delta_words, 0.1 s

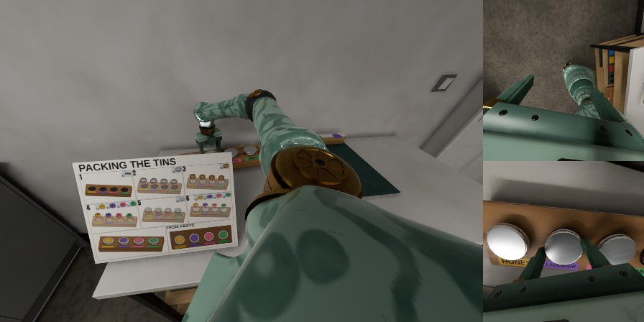R -149 471 638, -1 100 0, 85 0 53, 70. L -392 207 -271, 0 100 0, 34 0 94, 110. Base. Head -70 39. Camera 536, 0 63 78, 100 0 0

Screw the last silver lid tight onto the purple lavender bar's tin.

R right 2 down 4 away 1 tipnear 1 cw 29 tipleft 1 close 10 L away 1 E501500
